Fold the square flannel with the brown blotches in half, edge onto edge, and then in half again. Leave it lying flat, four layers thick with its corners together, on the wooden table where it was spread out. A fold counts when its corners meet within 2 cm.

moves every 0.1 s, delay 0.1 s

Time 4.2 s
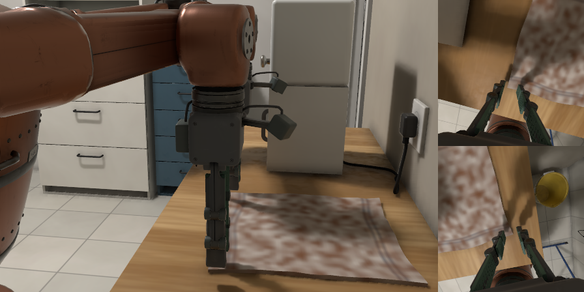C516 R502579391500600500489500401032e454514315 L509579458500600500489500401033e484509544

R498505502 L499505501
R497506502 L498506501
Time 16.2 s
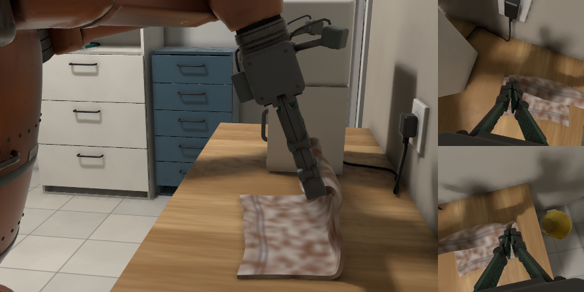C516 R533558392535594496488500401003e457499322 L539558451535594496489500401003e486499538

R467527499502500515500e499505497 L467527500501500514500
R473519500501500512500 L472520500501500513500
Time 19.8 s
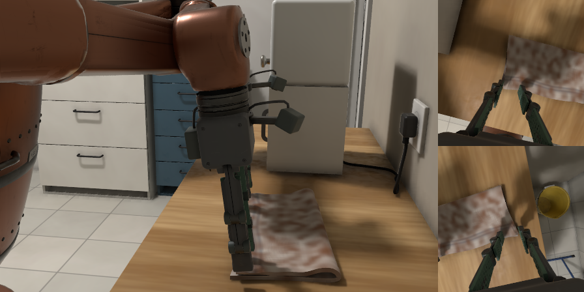C516 R511579390514599498489500401040e453506316 L514578449514599498489500401040e487506538

R508472527 L492452519501500502500
R513474545501499503500e527486538 L489451529501501503500
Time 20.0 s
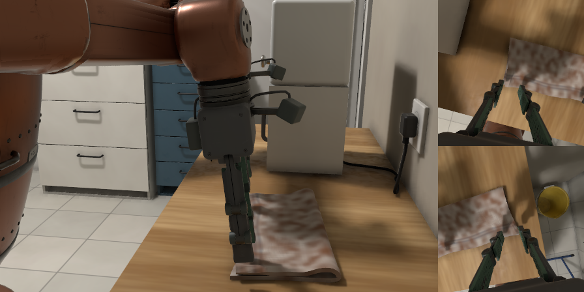C516 R511575392513599498489500401040e453505317 L513572451513599498489500401040e486504539

R516481559501499504500e535490551 L487456535501501504500
R519487567500499504500 L486464539501502504500
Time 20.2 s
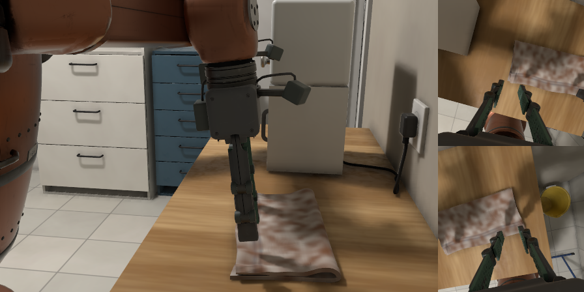C516 R513571399512599499489500401040e457503321 L512564455512599499488500401040e483499542

R521492570500499504500 L486469540501502505500
R521494571500499504500 L486472541501501505500
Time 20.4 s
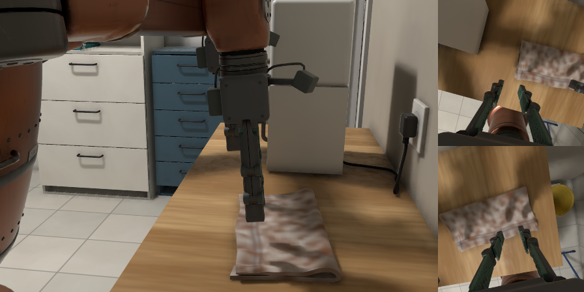C516 R516569409509600499490500401040e463501330 L510559461510599499487500401040e480496547

R521495572501499504500 L486473542501501505500
R520498572501499504500e525502573 L486474543501501505500
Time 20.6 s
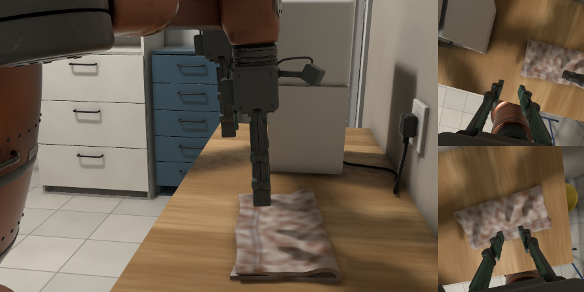C516 R520568420507600499490500400040e468502341 L507555468508600499487500401040e475494552

R520500572501499503500e521502576 L486473544501501505500
R520503571501499503500e516504577 L485472546501502505500
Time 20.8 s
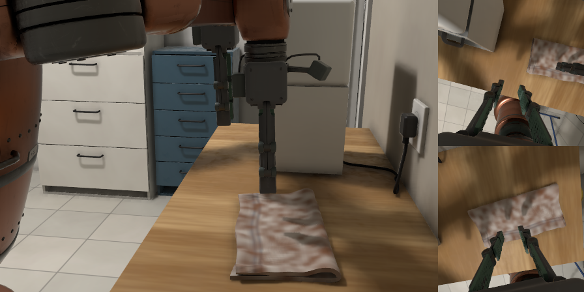C516 R522568428504600499490500400040e473502352 L506552473506600499486500401040e471492557

R519509566501499503500 L486471546
R515519551501499502500 L487471546501501504500
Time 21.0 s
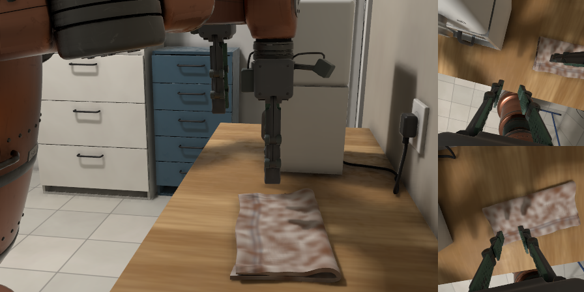C516 R526568442502600499491500400040e476502364 L503546482503600500485500401040e466490562

R510525534 L489473541
R505526517 L492478532
